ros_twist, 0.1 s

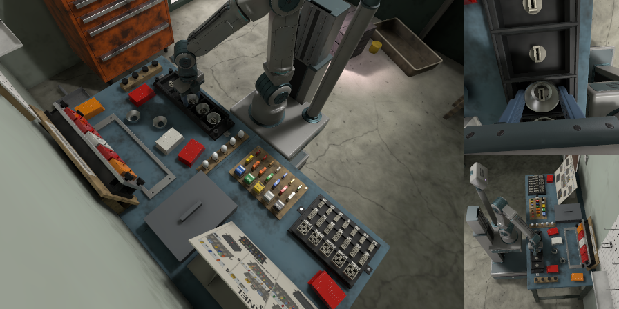R 312 -203 32, -1 0 -100, -100 -1 1, 53. Base. Camera 713 377 873, -36 -30 -88, -71 70 5

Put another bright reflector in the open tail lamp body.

twist: {linear: {x: 0.000, y: 0.000, z: 0.000}, angular: {x: 0.00, y: 0.00, z: 0.00}}
gripper: {position: 0.063}
cmd_vel: {linear: {x: 0.000, y: 0.000}, angular: {z: 0.00}}
